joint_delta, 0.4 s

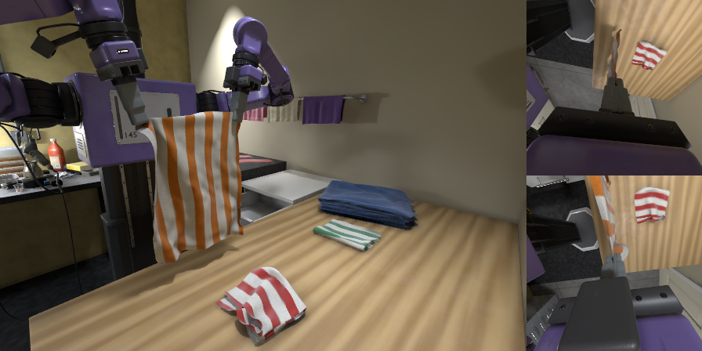R joints 107 54 104 119 -25 -115 19, 400 -125 1218, 0 26 -97, 100 0 0, 2. L joints 106 52 104 118 -25 -115 20, 402 118 1216, 0 -25 -97, 100 0 0, 2. Torso joints 829. Base. Camera 898 -303 1230, -66 70 -26, 73 69 1

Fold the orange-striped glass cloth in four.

R500498499503508506505502 L502509498506515496502498
